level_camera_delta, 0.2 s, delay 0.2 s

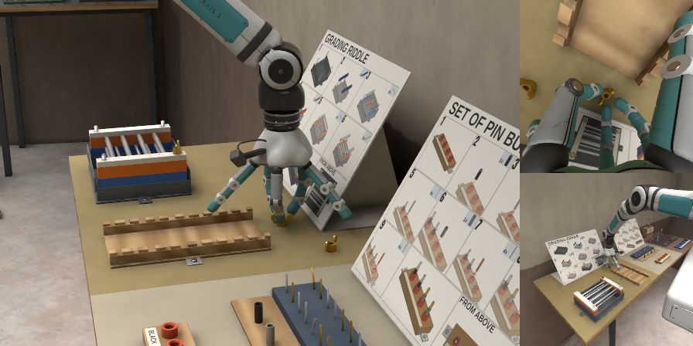R 32 551 1375, 0 100 0, 20 0 98, 28, tips 0 -22 146, 113 -37 129, 13 17 146, -13 18 146, -113 -36 129. Base. Camera 578, 0 33 94, 100 1 0

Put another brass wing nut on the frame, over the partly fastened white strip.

R500513500500500500499t500500500i500500500m500501500r500500500l500500501 B500500500
